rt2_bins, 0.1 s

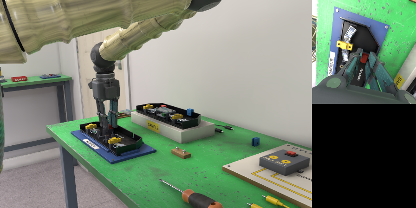R 536 134 46, 0 1 -100, 100 0 0, 20. Camera 107 -867 350, 52 83 -22, 84 -54 -4

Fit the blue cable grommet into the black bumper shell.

0 128 128 128 128 128 128 191
